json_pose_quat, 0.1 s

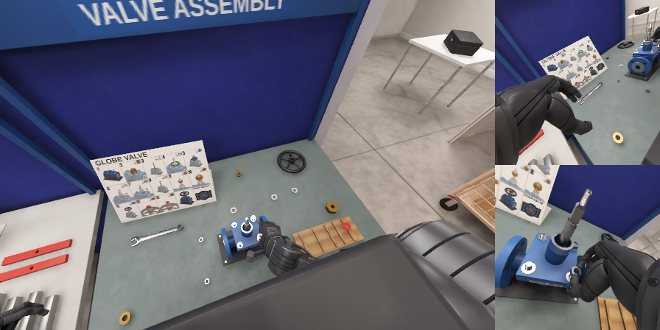R 282 -123 143, 7 19 -98, 94 -34 0, 6, tips 15 25 90, 15 51 92, 5 37 57, -8 35 50, -18 34 45. L 224 444 260, 0 -40 -92, -93 34 -14, 47, tips 13 -10 104, 20 -69 105, 5 -69 105, -8 -34 55, -18 -33 50. Base. Head -18 53. Camera 120 -22 803, 57 -19 -80, -31 -95 0
{"right": {"position": [0.282, -0.123, 0.143], "rotation": [0.058, -0.815, -0.570, -0.084], "gripper": 0.006, "thumb": [0.015, 0.025, 0.090], "index": [0.015, 0.051, 0.092], "middle": [0.005, 0.037, 0.057], "ring": [-0.008, 0.035, 0.050], "little": [-0.018, 0.034, 0.045]}, "left": {"position": [0.224, 0.444, 0.260], "rotation": [0.117, 0.549, -0.810, 0.169], "gripper": 0.047, "thumb": [0.013, -0.010, 0.104], "index": [0.020, -0.069, 0.105], "middle": [0.005, -0.069, 0.105], "ring": [-0.008, -0.034, 0.055], "little": [-0.018, -0.033, 0.050]}, "base": [0.000, 0.000, 0.000], "head": [-0.317, 0.924]}

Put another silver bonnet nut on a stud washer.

{"right": {"position": [0.282, -0.124, 0.139], "gripper": 0.000, "thumb": [0.015, 0.028, 0.089], "index": [0.015, 0.048, 0.090]}, "left": {"gripper": 0.046, "thumb": [0.013, -0.009, 0.104], "middle": [0.005, -0.068, 0.105], "ring": [-0.008, -0.034, 0.056], "little": [-0.017, -0.032, 0.050]}}
